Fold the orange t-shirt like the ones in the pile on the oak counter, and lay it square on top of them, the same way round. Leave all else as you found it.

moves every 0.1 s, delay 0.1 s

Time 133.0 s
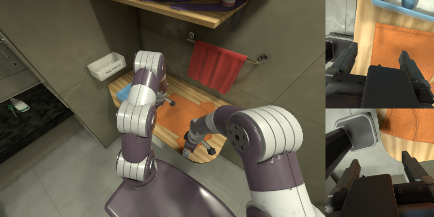C552 R532669314500600500560500580094e541553276 L486675380486598511558499581094e486560336 E535552

hold
hold
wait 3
R500499497
hold
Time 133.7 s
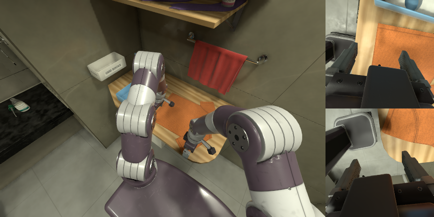C552 R532669314500600500558500582094e540553276 L485676380486598510557500582094e486560336 E535552

R500499498
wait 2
R500504503500499500494 L499503501500500499494
R499510509500499500481 L497508503499500498480
R498517515 L495514505498500498500
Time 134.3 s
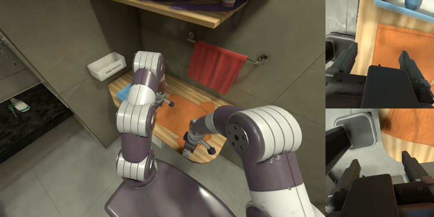C552 R532669314500600500557500582092e540554277 L485676380486599510557500582093e485561337 E535552

R498522518500501500488 L494518506498500497487
R498525517 L494520506498500496500
R498525516501500501487 L495520505498500496487
R499526514 L496520504498500497500
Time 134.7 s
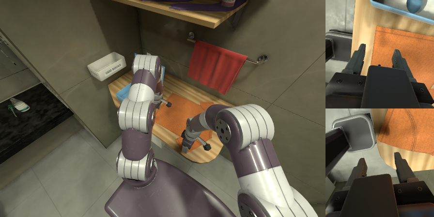C552 R531679321500600499558500582063e539563285 L482684383491599507557500582061e483567342 E535552

R500526511501500500492 L496520504498500497494
R499527509 L497521503498501497500
R499528508501500500495 L497521502499500497495
R499529507 L497522502499500497500
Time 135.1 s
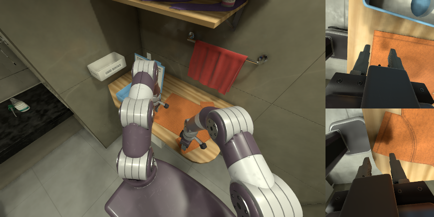C552 R530690327500600499557500582042e538574292 L481694385495600503558501582042e480576348 E535552

R500528505 L498521502499500497500
R500523503 L499517501499500498500
R500517501 L499512499
R500509500 L500505498500500499500
